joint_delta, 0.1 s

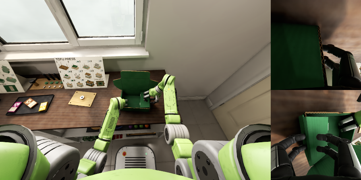R joints 2 -10 56 61 156 138 49, 493 -97 89, -3 45 -89, 8 89 45, 26, tips 18 -33 133, 18 9 130, -18 8 130, -18 -36 138. L joints -15 -22 33 91 144 88 79, 509 127 14, 50 4 -87, -2 100 3, 10, tips 19 11 127, 18 -15 127, -18 -17 128, -18 4 131. Torso joints 728. Base. Head 0 54. Camera 105 -1 765, 59 0 -81, 0 -100 0

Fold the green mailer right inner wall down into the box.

R500501494501505492503499t500501500i500500500m500500500r500501500 L500500499499501496500497t500500500i500503498m500506498r500488492 B500500500
